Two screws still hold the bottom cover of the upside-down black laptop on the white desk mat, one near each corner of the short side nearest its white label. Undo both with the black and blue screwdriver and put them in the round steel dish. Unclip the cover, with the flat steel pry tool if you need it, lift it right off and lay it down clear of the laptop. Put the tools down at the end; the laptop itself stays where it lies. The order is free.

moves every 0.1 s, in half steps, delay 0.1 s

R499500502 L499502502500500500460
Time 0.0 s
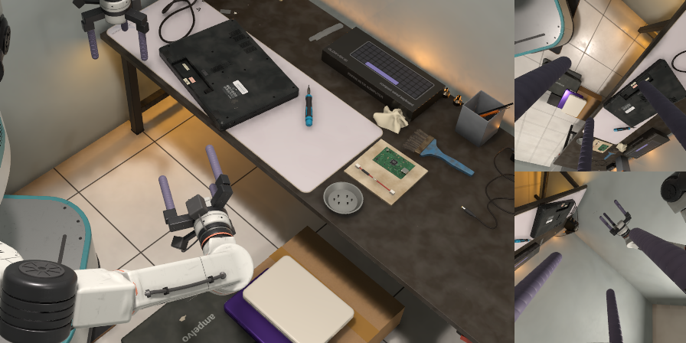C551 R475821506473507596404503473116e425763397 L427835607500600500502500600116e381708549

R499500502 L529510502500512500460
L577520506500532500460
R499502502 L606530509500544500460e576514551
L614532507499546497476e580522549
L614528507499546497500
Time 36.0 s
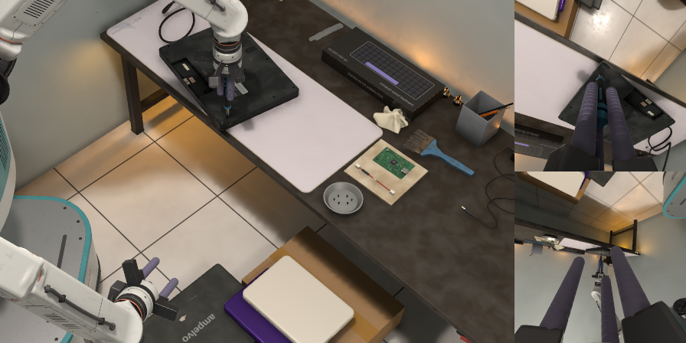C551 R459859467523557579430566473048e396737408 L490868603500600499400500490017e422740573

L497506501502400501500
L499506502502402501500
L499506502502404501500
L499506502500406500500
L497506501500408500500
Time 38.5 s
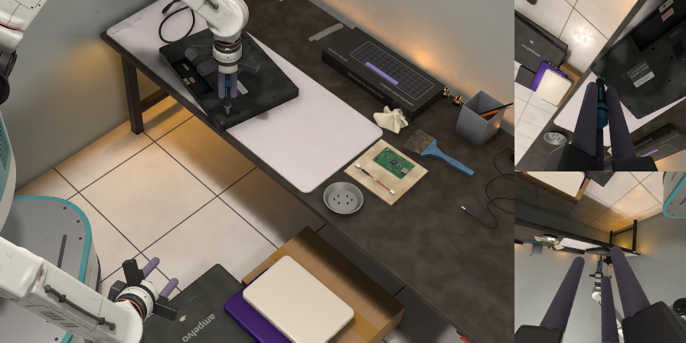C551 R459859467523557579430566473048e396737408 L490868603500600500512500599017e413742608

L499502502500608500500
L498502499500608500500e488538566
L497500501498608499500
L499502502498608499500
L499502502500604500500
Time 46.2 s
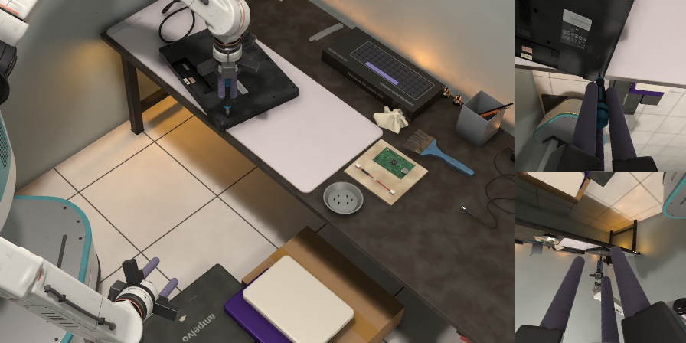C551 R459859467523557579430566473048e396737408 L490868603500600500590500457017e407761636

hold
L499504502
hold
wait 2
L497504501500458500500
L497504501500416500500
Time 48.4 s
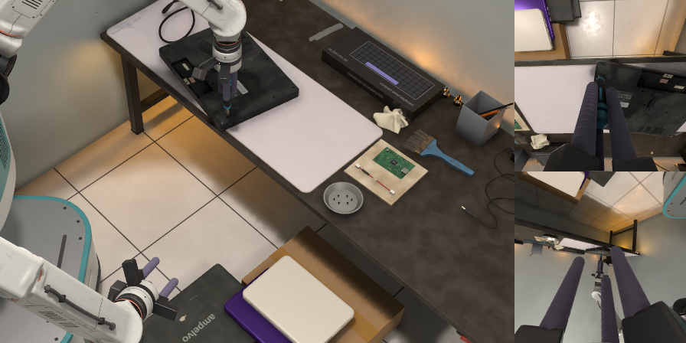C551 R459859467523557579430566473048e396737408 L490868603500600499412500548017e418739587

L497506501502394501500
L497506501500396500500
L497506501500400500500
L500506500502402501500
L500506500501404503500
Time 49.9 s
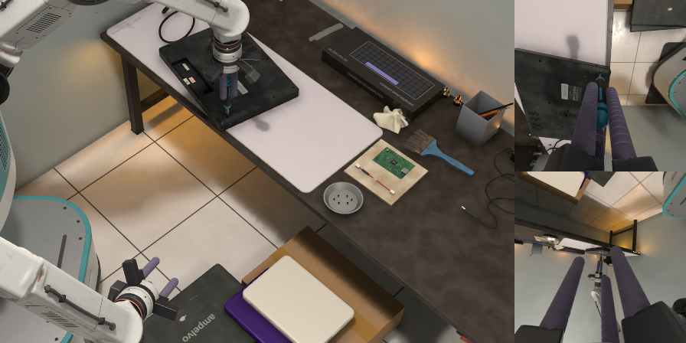C551 R459858467523557579430566473048e396737408 L490868603500600500439500421017e424743562

L499500502498596499500
L500502500500598500500
L500502500500600500500
L497502501500604500500
L497502501498606499500
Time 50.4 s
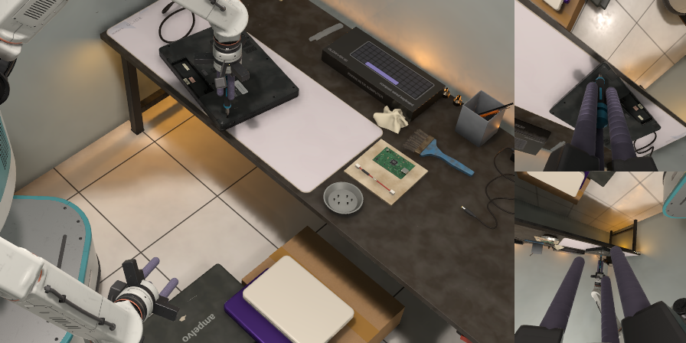C551 R459859467523557579430566473048e396737408 L490868603500600500400500503017e421739575

L499500502498606499500
L499500502500608500500
L500502500501610498500e488506563
L500502500501608498500
L499502502500608500500
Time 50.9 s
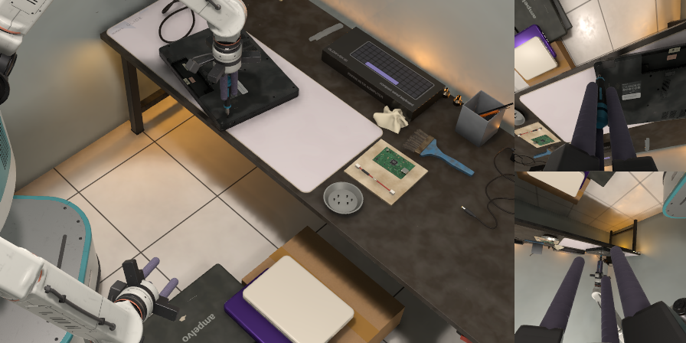C551 R459859467523557579430566473048e396737408 L490868603500600500461500592017e416739596

L497502501500608500500
L497502501500608500500
L499500502500608500500e488528571
L499500502500608500500
L499502502498608499500
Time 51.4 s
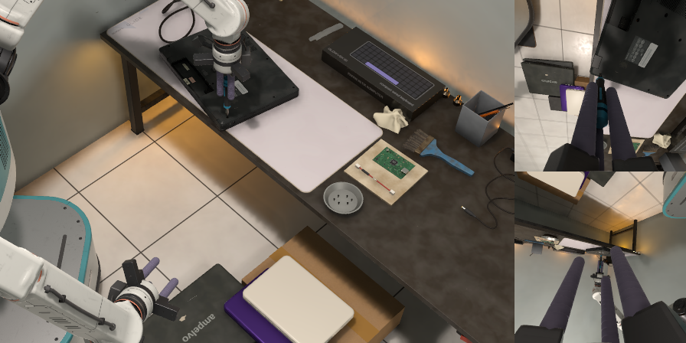C551 R459859467523557579430566473048e396737408 L490868603500600500551500586017e412743611

L497502501500608500500
L499502502500606500500
L497502501500604500500e494546558
L497502501500604500500
L499502502498600499500
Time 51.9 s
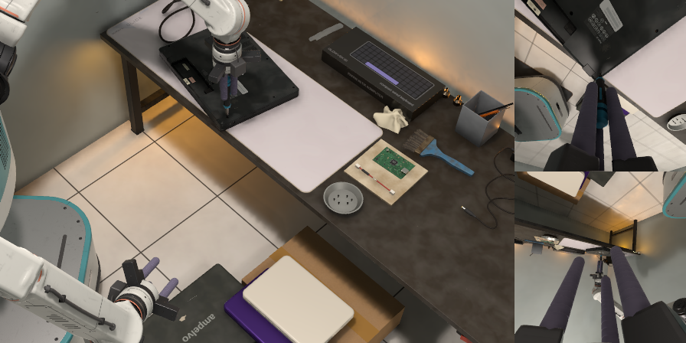C551 R459858467523557579430566473048e396737408 L489868603500600500600500502017e409753628

L499502502498580499500
L499502502500540500500
L498504499
L498506499500500500500
hold
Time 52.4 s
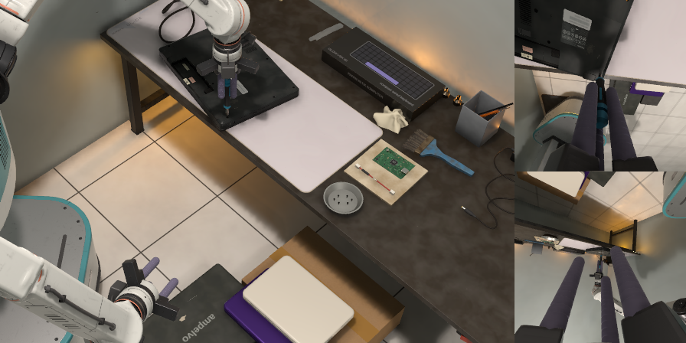C551 R459859467523557579430566473048e396737408 L490868603500600500590500457017e408760635

hold
hold
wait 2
L499504502500458500500
L499504502500416500500e513472465
L497504501500400500500
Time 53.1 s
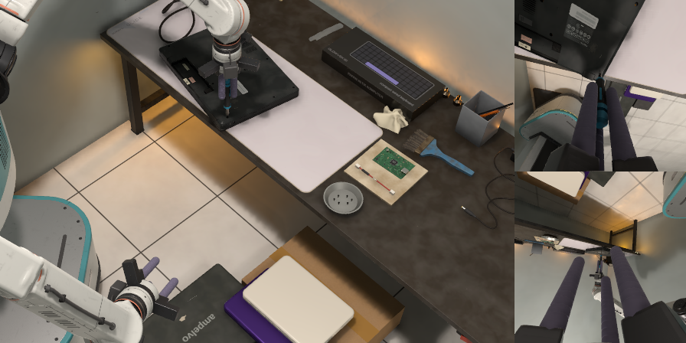C551 R459858467523557579430566473048e396737408 L490868603500600500597500477017e408758634

L497506501500396500500
L497506501499394502500
L499506502499392502500
L499506502499390502500e522470436
L497506501502390501500
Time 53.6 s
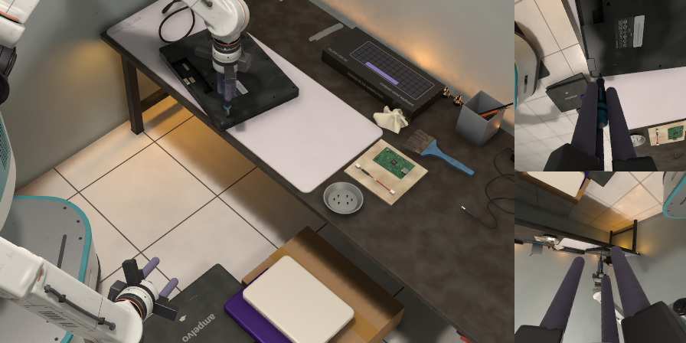C551 R459859467523557579430566473048e396737408 L490868603500600499572500569017e411747620

L497506501502390501500
L497506501500390500500
L497506501499390502500e523486434
L497506501499390502500
L497506501502390501500
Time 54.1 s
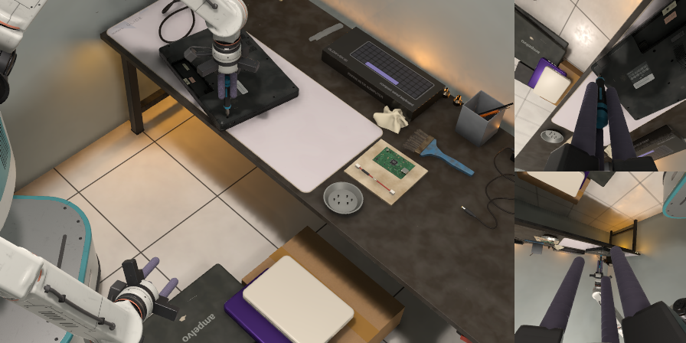C551 R459859467523557579430566473048e396737408 L490868603500600499467501594017e416739598

L497506501502390501500
L499506502499390502500
L499506502499390502500
L497506501502392501500
L497506501502394501500
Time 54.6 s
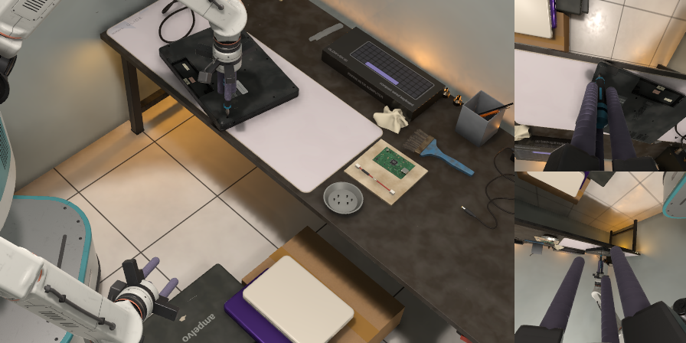C551 R459859467523557579430566473048e396737408 L490868603500600499404500529017e419739584

L497506501500396500500
L499506502500398500500
L497506501502400501500
L497506501502404501500
L497506501502404501500
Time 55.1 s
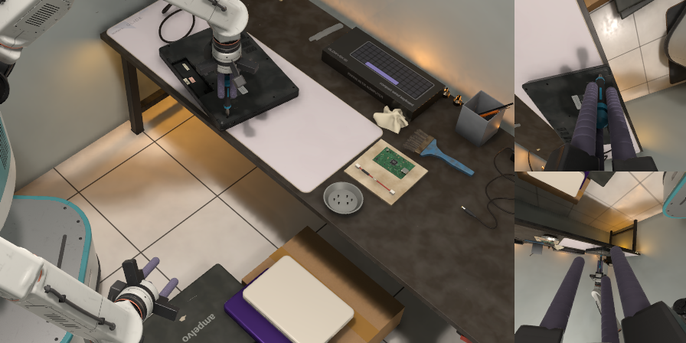C551 R459859467523557579430566473048e396737408 L490868603500600499422500438017e423741568

L499506502502406501500
L499506502500410500500
L499504502500436500500
L499500502
L499498502502522501500
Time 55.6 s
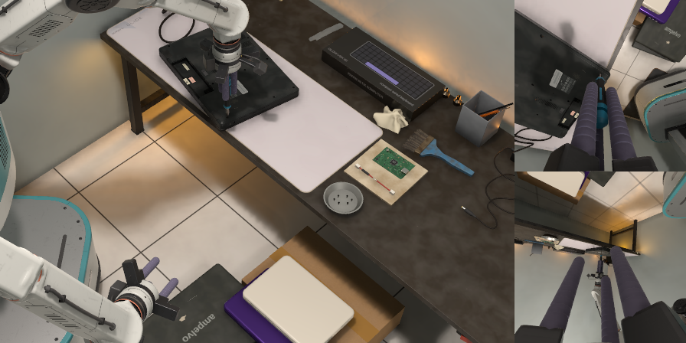C551 R459859467523557579430566473048e396737408 L490868603500600499483499401017e425745559

L498498499500564500500
L498500499500586500500
L497502501500592500500
L499500502498594499500
L499500502498596499500
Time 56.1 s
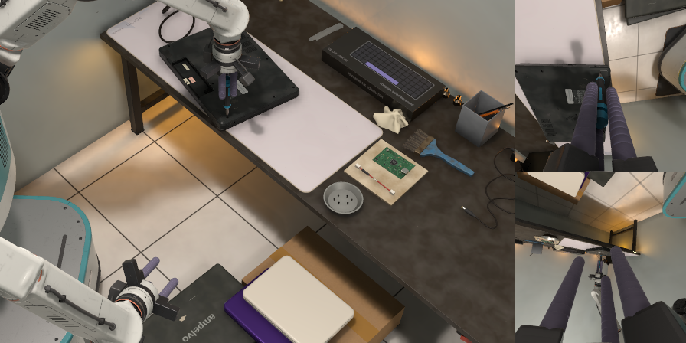C551 R459859467523557579430566473048e396737408 L489868603500600500425500433017e424742564

L499502502500598500500
L500502500500602500500
L500502500500602500500
L499500502500604500500
L497500501498608499500
